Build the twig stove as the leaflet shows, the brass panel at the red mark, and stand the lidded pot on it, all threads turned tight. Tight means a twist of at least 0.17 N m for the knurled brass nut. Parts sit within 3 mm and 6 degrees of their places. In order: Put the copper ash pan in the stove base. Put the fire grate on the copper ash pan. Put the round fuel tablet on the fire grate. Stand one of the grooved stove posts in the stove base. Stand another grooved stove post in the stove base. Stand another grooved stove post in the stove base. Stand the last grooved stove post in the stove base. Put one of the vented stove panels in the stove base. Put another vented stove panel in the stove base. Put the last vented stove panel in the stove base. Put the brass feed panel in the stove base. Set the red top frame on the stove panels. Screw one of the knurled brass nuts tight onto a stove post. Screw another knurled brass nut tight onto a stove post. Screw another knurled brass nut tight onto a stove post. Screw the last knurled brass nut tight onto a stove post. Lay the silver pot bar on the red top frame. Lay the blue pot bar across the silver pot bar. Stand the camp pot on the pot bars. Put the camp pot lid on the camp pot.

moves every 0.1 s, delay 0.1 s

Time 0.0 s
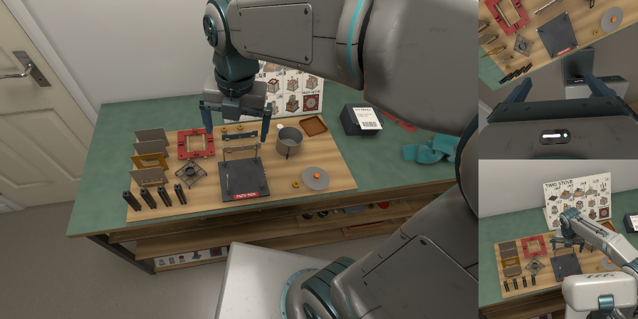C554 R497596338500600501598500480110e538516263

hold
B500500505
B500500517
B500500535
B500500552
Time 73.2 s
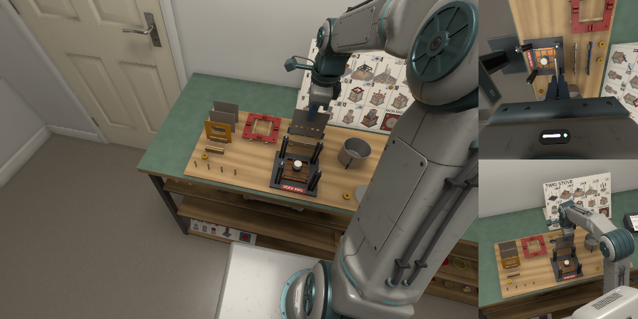C554 R551620373500600500524500597001e549523294

R500503500
hold
hold
R500504500
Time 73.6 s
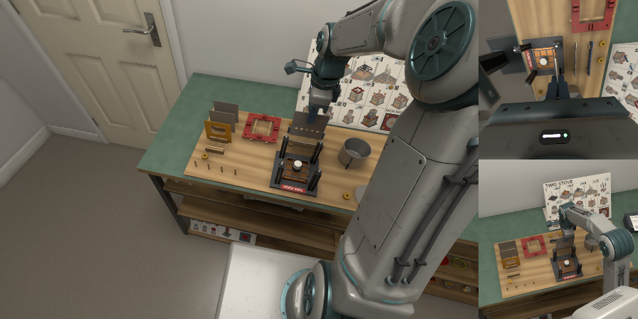C554 R551621373500600500525499597001e549523295

R500508500
R500510500
R500510500
R500509499
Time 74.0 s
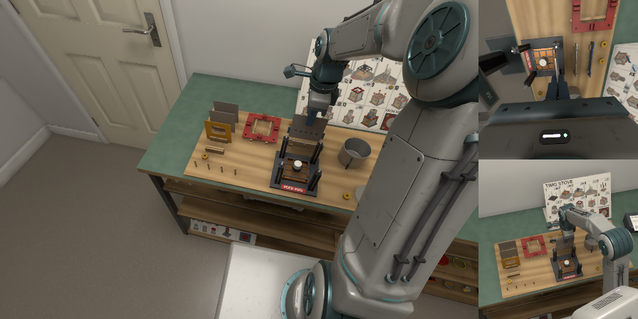C554 R551625373500600500525500597001e549524296

R500509500
R500511500
R500516500
R500524500
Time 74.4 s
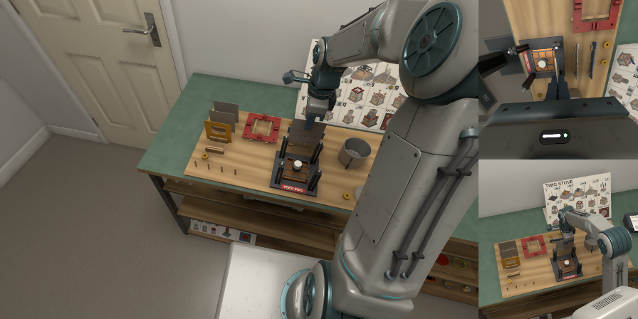C554 R551630374500600500525500597001e550525299

R500530500
R500534500
R500533500
R500529500
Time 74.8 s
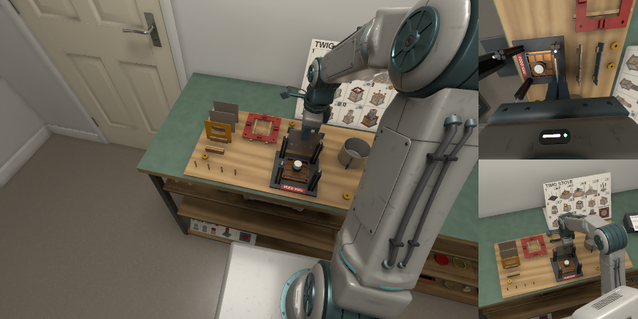C554 R551644374500600500525500597001e551529306

R500523499
R500516499
R500510500
R500505500
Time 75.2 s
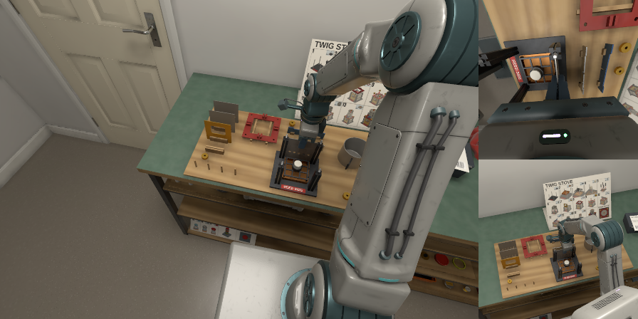C554 R551651374500600501525499597001e552532310

hold
hold
R500501500500500500512
hold
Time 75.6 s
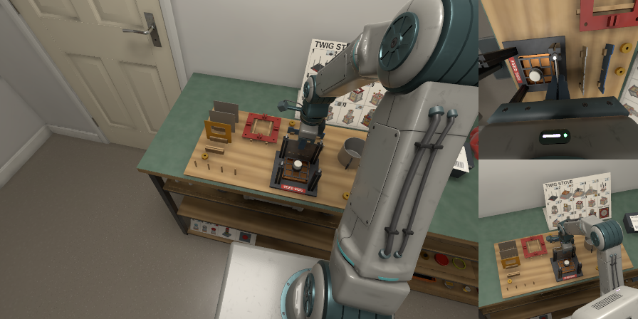C554 R551652374500600501525499597003e552532310

hold
hold
R501494500
R501485500
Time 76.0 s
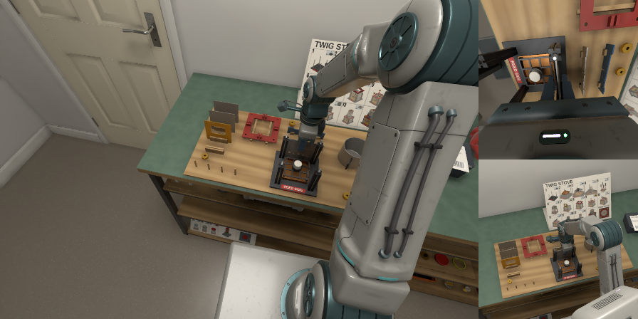C554 R551651374500600501524499597013e552532310

R499475500500500500506
R496469502
R487471507
R474478514
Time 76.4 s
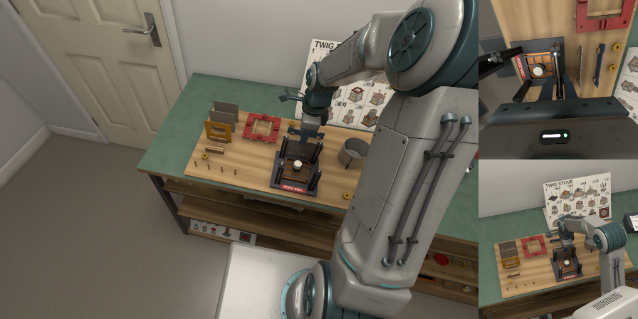C554 R549640375500600501525499597019e550528305

R462487521
R455494525
R452500527
R451503527
